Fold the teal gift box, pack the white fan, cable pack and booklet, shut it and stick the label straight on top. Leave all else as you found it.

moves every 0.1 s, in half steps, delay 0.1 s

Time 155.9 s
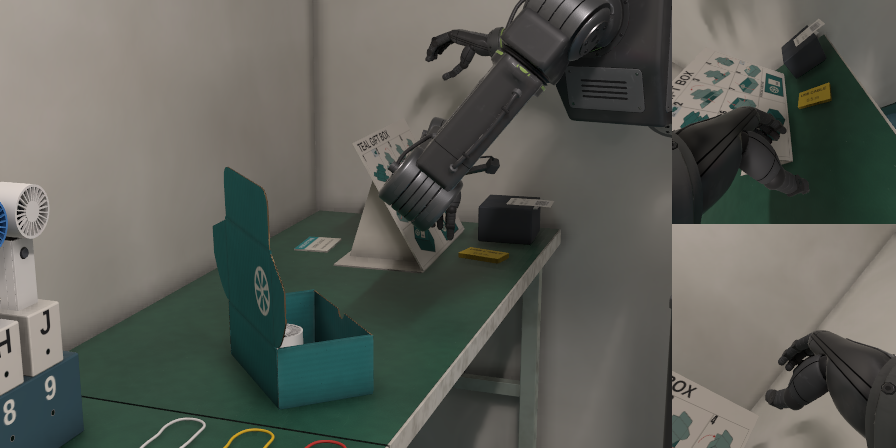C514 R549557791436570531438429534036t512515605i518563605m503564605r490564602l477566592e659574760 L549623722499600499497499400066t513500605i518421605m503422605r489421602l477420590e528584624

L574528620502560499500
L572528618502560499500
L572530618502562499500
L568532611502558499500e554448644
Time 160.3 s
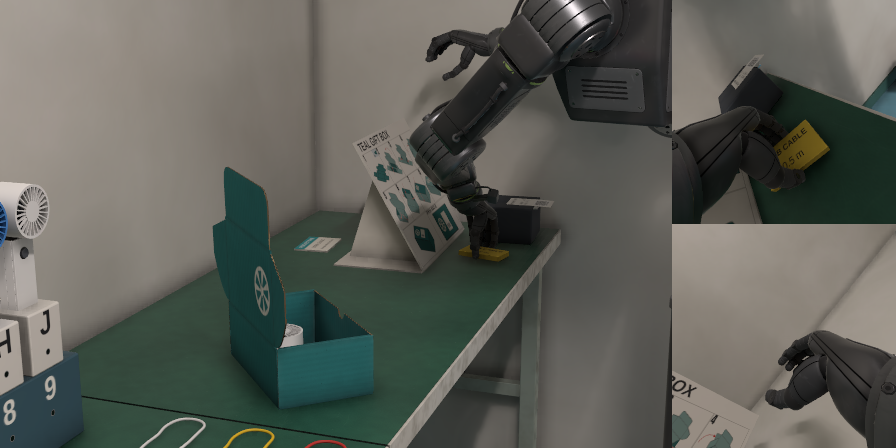C514 R549557791436570531438429534036t512515605i518563605m503564605r490564602l477566592e659574760 L568641754500600500443500418045t513490604i518433605m503433605r490433602l477437592e541574667

L474440443500468500500
L462462416500458500500
L454480398500452500500
L448494387500450500500
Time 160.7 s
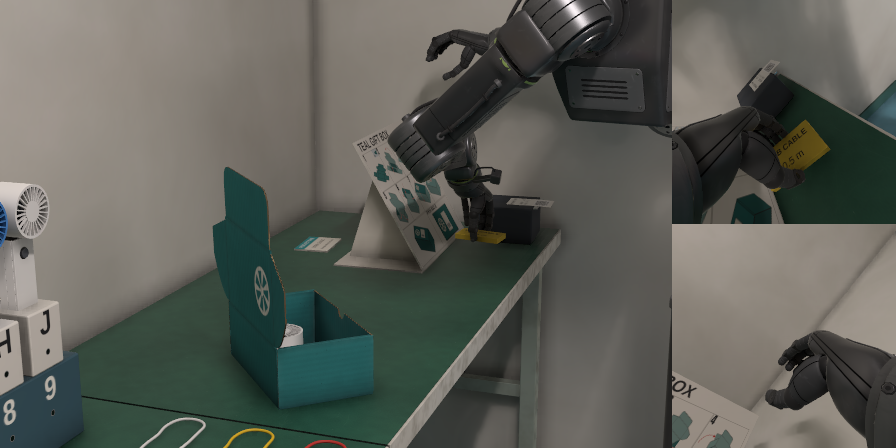C514 R549557791436570531438429534036t512515605i518563605m503564605r490564602l477566592e659574760 L565631748499600500455499411045t513490604i518433605m503433605r490433602l477437592e531574657

L445500382500448500500
L445504382500448500500
L443506383500448500500
L442504382500448500500e492514373
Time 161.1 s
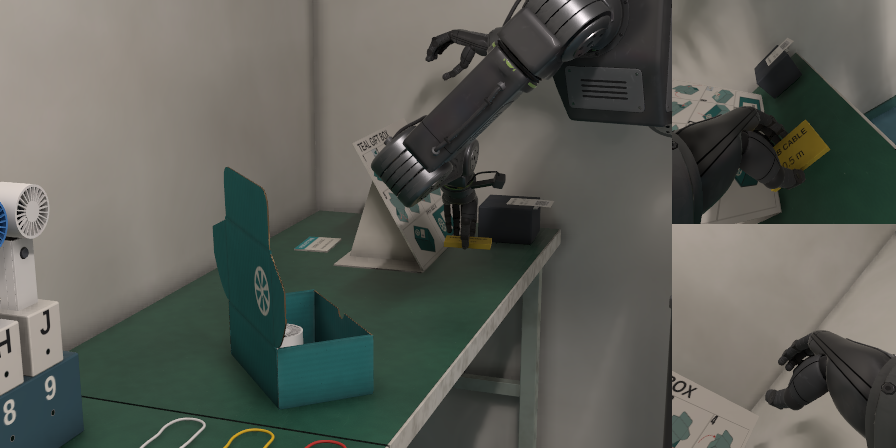C514 R549557791436570531438429534036t512515605i518563605m503564605r490564602l477566592e659574760 L556631730500600500481500402045t513490604i518433605m503433605r490433602l477437592e526579637

L442502382500448500500
L442496382500448500500
L440492383498448501500
L440488383498448501500
